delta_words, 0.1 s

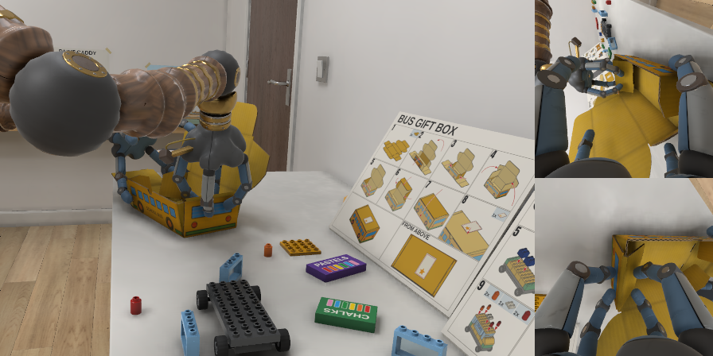R -100 301 1043, -4 94 35, 4 -35 94, 46, tips 0 -33 179, 34 3 179, 0 33 179, -34 -1 179. L -236 255 1179, 66 33 -67, -62 74 -24, 195, tips 0 110 179, 107 0 179, 0 -105 179, -137 0 162. Base. Camera 371, 1 23 97, 100 -6 0

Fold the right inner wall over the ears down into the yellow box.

R left 1 down 3 tipaway 0 close 1i499495501m500500500r504503500 L left 3 down 3 away 2 tipaway 0 close 13t500496500i489500500m500511500r499500499 B500500500
